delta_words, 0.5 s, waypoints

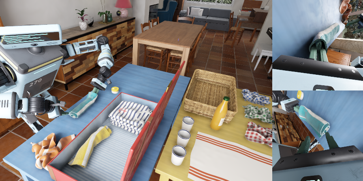R -391 642 778, 26 66 71, 38 60 -70, 52. L -281 706 1006, -35 61 -71, -61 -72 -32, 8. Base. Camera 740, 2 54 84, 100 -4 0

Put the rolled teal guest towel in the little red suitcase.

R right 11 up 21 away 17 tipnear 14 ccw 33 tipright 20 open 35 L up 1 tipaway 0 close 3 B500500500
